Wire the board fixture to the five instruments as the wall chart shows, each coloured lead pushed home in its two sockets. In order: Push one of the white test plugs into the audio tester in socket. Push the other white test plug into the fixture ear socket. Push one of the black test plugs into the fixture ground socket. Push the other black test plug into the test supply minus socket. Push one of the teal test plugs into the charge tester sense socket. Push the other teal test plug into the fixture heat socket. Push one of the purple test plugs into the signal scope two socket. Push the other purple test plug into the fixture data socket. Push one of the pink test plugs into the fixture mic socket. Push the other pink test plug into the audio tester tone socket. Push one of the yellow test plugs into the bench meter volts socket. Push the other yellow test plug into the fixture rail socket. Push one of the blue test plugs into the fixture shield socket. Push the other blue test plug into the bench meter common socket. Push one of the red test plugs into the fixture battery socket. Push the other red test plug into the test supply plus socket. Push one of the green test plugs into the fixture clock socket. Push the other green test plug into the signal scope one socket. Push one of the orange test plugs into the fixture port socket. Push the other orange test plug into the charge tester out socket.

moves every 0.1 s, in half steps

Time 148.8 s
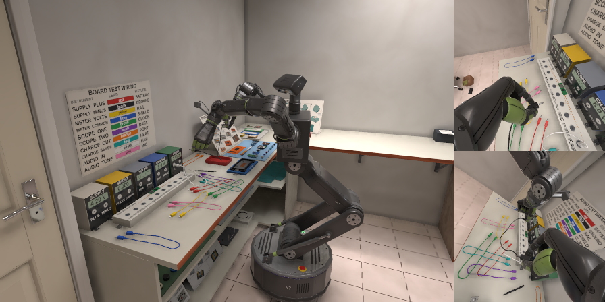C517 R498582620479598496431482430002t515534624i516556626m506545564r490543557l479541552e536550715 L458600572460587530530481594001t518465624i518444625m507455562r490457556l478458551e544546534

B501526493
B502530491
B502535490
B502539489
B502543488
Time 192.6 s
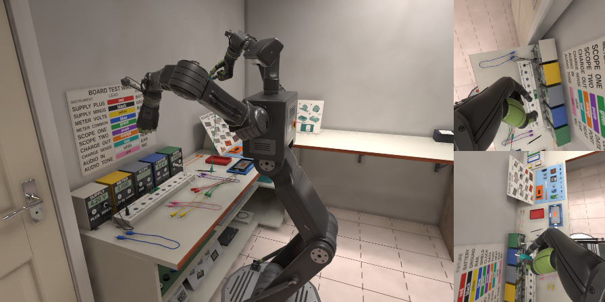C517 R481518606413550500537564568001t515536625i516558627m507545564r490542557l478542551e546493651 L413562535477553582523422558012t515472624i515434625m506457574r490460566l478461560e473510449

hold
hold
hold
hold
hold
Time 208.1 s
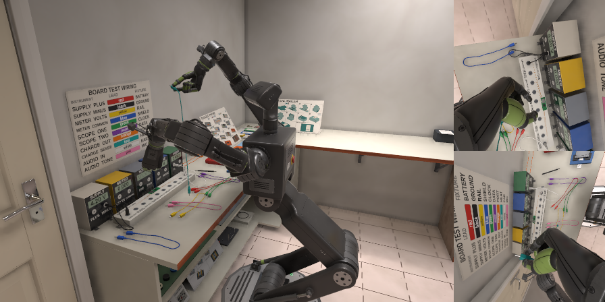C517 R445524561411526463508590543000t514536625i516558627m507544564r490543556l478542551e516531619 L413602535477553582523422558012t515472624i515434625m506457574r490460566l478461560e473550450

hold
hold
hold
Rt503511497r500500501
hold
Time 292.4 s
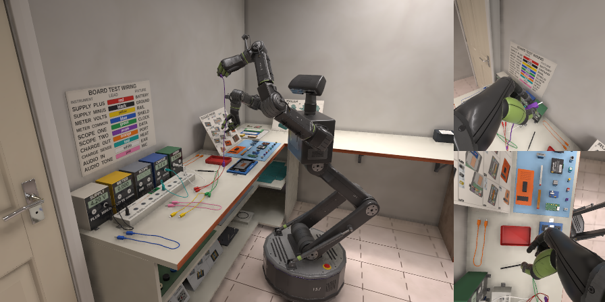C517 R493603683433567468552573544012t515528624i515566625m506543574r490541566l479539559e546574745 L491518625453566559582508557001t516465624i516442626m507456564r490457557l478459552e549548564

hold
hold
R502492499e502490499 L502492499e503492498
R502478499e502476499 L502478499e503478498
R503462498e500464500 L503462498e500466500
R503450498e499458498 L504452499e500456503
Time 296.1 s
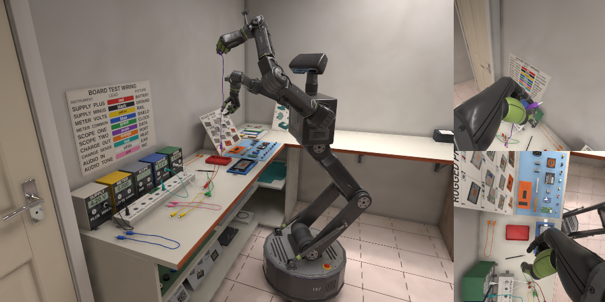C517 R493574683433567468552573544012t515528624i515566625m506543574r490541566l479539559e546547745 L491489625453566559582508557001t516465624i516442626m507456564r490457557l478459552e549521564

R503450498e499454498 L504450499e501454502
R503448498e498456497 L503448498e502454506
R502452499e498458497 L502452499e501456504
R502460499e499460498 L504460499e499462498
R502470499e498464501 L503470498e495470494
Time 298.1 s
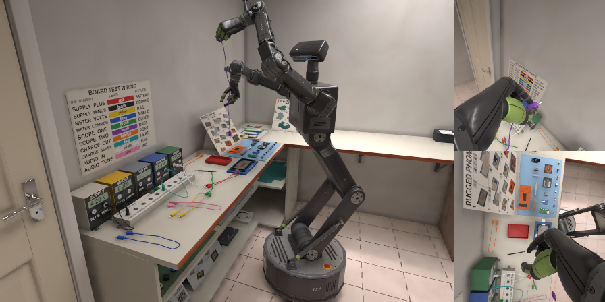C517 R493561682433567468552573544012t515528624i515566625m506543574r490541566l479539559e546532745 L491476625453566559582508557001t516465624i516442626m507456564r490457557l478459552e549506563

hold
hold
L503498498
hold
hold
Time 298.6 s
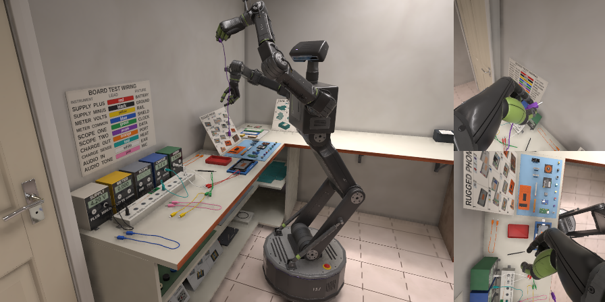C517 R493561682433567468552573544012t515528624i515566625m506543574r490541566l479539559e546532745 L491476625453566559582508557001t516465624i516442626m507456564r490457557l478459552e549506563

hold
hold
hold
hold
hold
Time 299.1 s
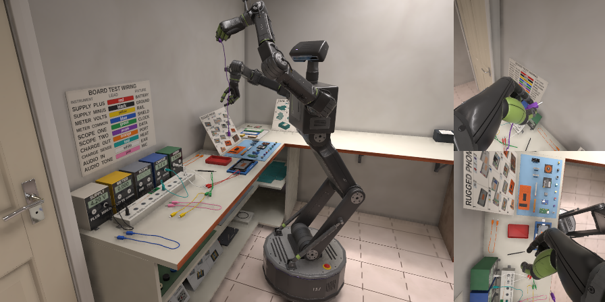C517 R493561682433567468552573544012t515528624i515566625m506543574r490541566l479539559e546532745 L491476625453566559582508557001t516465624i516442626m507456564r490457557l478459552e549506563

hold
hold
hold
hold
hold
hold
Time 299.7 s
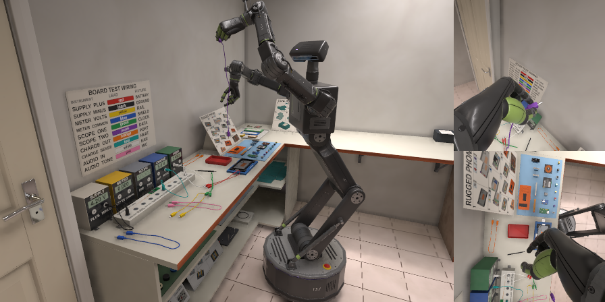C517 R493561682433567468552573544012t515528624i515566625m506543574r490541566l479539559e546532745 L491476625453566559582508557001t516465624i516442626m507456564r490457557l478459552e549506563

hold
hold
hold
hold
hold
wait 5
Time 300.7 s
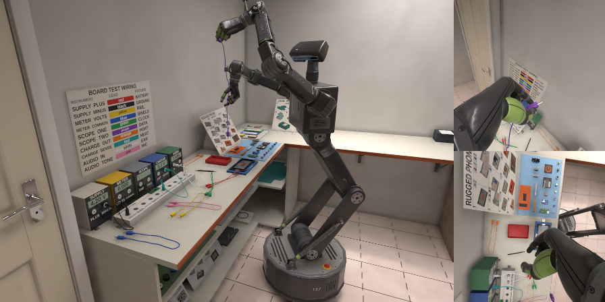C517 R493561682433567468552573544012t515528624i515566625m506543574r490541566l479539559e546532745 L491476625453566559582508557001t516465624i516442626m507456564r490457557l478459552e549506563

R503500500 L503500498
R503510500e499512498 L503510498e498512501
R503522498e499524498 L503522498e498526501
R503534498e499536498 L503534498e498536501
R503542498e499542498 L504542499e499544498
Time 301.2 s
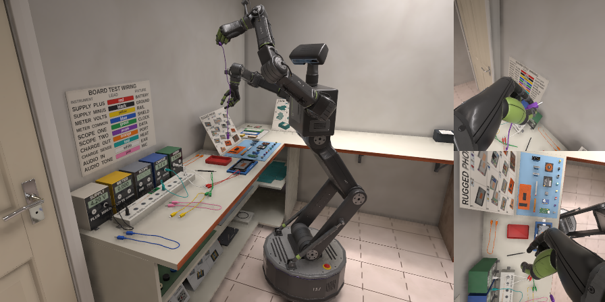C517 R493566683433567468552573544012t515528624i515566625m506543574r490541566l479539559e546537746 L491481625453566559582508557001t516465624i516442626m507456564r490457557l478459552e549511563

R502548499e498548501 L503550498e498550497
R502546499e497548500 L503546498e498548497
R502540499e499542498 L502540499e497542500
R502534499e499538498 L502534499e500538503
R503536500e499538498 L503536498e500540503
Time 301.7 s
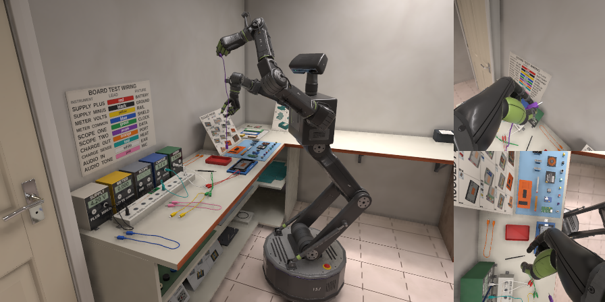C517 R493579683433567468552573544012t515528624i515566625m506543574r490541566l479539559e546549746 L491494625453566559582508557001t516465624i516442626m507456564r490457557l478459552e549524563

R504538499e499542498 L504538499e500542500
R503538498e499542498 L504540499e500542500
R502538499e499540498 L503538498e500542500
R502538499e499540498 L503536498e500540500
R502536499e499538498 L502536499e501538502
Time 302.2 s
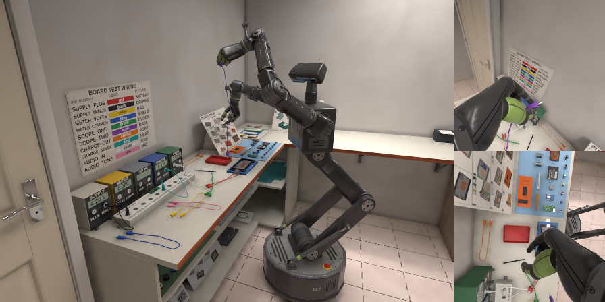C517 R493590683433567468552573544012t515528624i515566625m506543574r490541566l479539559e546560746 L491505625453566559582508557001t516465624i516442626m507456564r490457557l478459552e549535563

R502538499e499540498 L502538499e500542500
R502538499e499542498 L503538498e498542501
R503536498e499540498 L503536498e498540501
R503532498e499536498 L503532498e501536502
R502524499e500532497 L503524498e505530506
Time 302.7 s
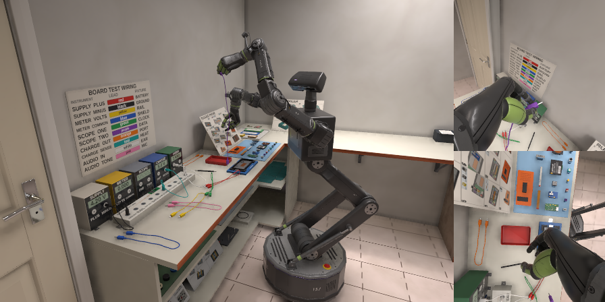C517 R493600682433567468552573544012t515528624i515566625m506543574r490541566l479539559e546571746 L491515625453566559582508557001t516465624i516442626m507456564r490457557l478459552e549546563

R502510499e500518497 L504512499
hold
L502498499
L500500497
hold
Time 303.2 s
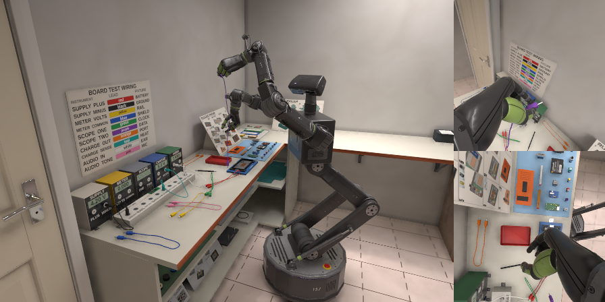C517 R493602682433567468552573544012t515528624i515566625m506543574r490541566l479539559e546573745 L491517625453566559582508557001t516465624i516442626m507456564r490457557l478459552e549548564

hold
L501498494
L500500490502500499500
L497500482505498496500
L495502476509498496500
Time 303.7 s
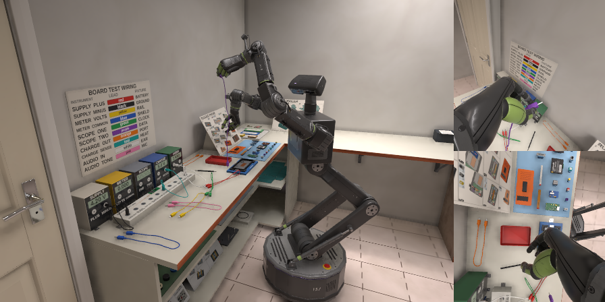C517 R493603683433567468552573544012t515528624i515566625m506543574r490541566l479539559e546573745 L490518623454566559582506557001t516465624i516442626m507456564r490457557l478459552e549548563

L490502470511496495500
L488504464511496495500
L486504458512496493500
L485506452516496491500
L483510446517494490500
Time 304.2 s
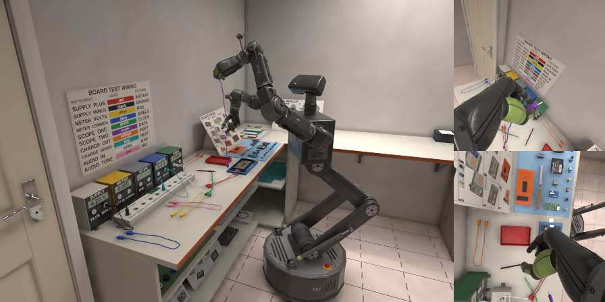C517 R493603682433567468552573544012t515528624i515566625m506543574r490541566l479539559e546573745 L486519613456561565580493560001t516465624i516442626m507456564r490457557l478459552e549552558

L481512440519494489500
L479516438521494485500
L481520437524494485500
L485526442522494486500
L488528447521494485500
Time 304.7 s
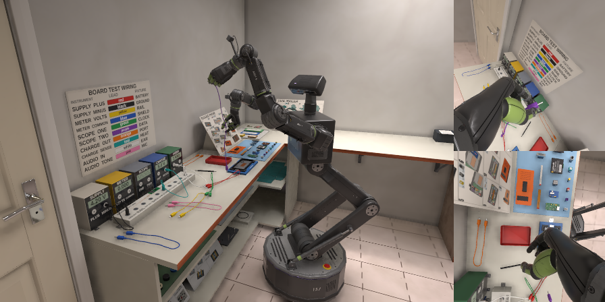C517 R493603682433567468552573544012t515528624i515566625m506543574r490541566l479539559e546573745 L480524597459553575574471561001t516465624i516442626m507456564r490457557l478459552e548558550

L496532458521496485500e504526468
L503534470519498486500
L511534482518498487500
L518534491516500488500
L527534503515502489500
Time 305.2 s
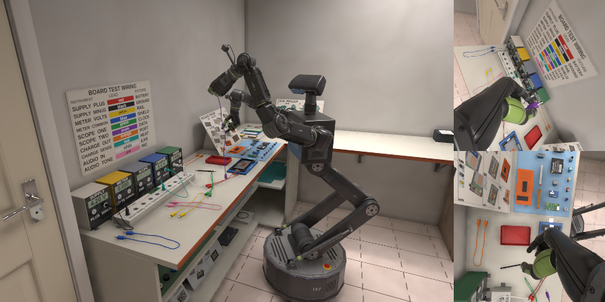C517 R493603682433567468552573544012t515528624i515566625m506543574r490541566l479539559e546573745 L481534590464543582567450556001t516465624i516442626m507456564r490457557l478459552e549567543

L535532514512502489500e507530475
L543532525510502490500t501491497e513522471
R503498500 L550532535510504490500t502490497i502510497m500499499e509524476
L558530545508506491500t502488496i502512496l500500499e509518481
L559528551507508492500t501487495i502514495e515512479
